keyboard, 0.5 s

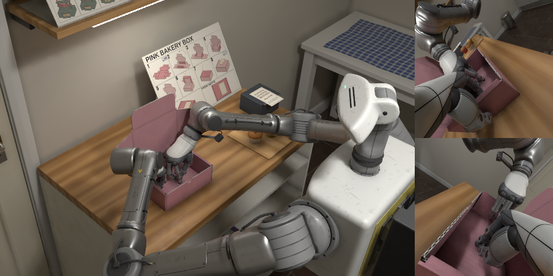R -59 1163 1238, -5 100 -5, -73 -7 -68, 0, tips 18 46 130, 27 55 136, 7 53 134, -11 44 66. L -143 1144 1156, -16 98 14, -71 -1 -71, 16, tips 16 -35 133, 25 -68 134, 6 -67 133, -11 -47 59. Base. Camera 2040, 2 62 78, 100 -3 0

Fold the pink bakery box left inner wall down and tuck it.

R> thumb 0 1 0 L> d2 r3 s1 x16 thumb 2 -24 -9 index -1 8 -1 middle 0 8 -2 ring 0 3 7
